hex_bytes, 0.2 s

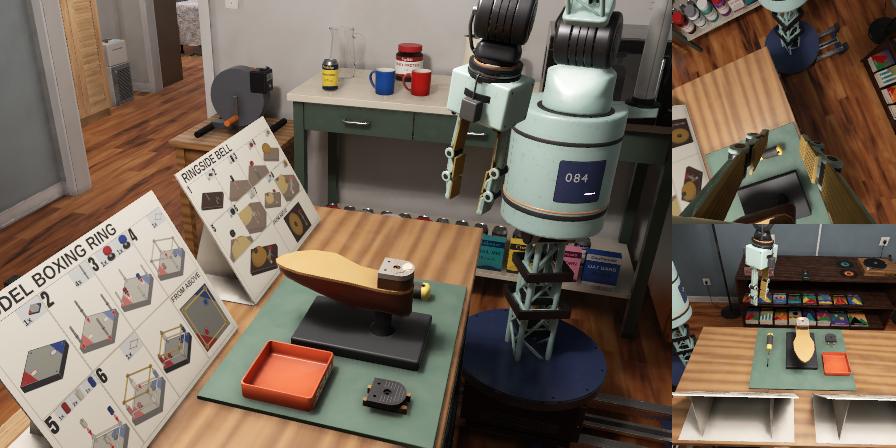R 261 458 1089, -4 99 15, 69 14 -71, 61. Base. Camera 1505, 0 43 90, 100 -1 0

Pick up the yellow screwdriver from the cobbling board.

76E818919A1C8463FEA69800800800
